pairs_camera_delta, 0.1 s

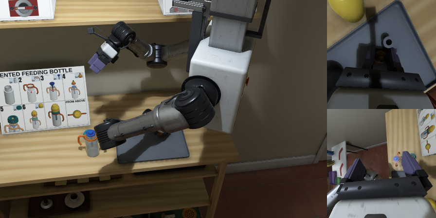R -275 -171 1391, -69 73 7, -25 -32 91, 94. L -7 99 1747, 28 32 91, 83 40 -40, 31. Base. Camera 1253, 5 -75 -66

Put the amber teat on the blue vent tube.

R: position x=+0 y=+0 z=+0 | L: position x=+0 y=-2 z=-3 grip=-30
